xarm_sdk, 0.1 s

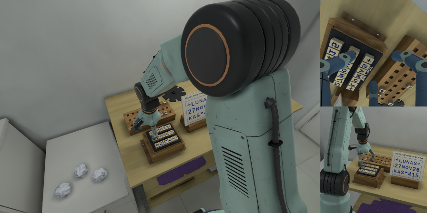R 440 54 120, 8 0 -100, 100 1 8, 74, tips 0 -45 147, 39 22 147, -39 22 146. Base. Camera 46 178 705, 63 -28 -73, -41 -91 0
arm.set_servo_cartesian([439.7, 54.0, 119.8, 175.4, -0.1, 90.4])
arm.set_gripper_position(444)
arm.move_thumb(0.0, -45.0, 146.8)
arm.move_index(39.1, 22.3, 146.6)
arm.move_middle(-39.2, 22.5, 146.2)
base.move(0.0, 0.0, 0.0)

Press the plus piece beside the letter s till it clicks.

arm.set_servo_cartesian([440.0, 53.8, 120.5, 175.0, -0.1, 90.4])
arm.set_gripper_position(446)
arm.move_thumb(0.0, -44.7, 146.7)
arm.move_index(39.2, 22.3, 146.5)
arm.move_middle(-39.3, 22.6, 146.1)
base.move(-0.2, -0.1, 0.0)
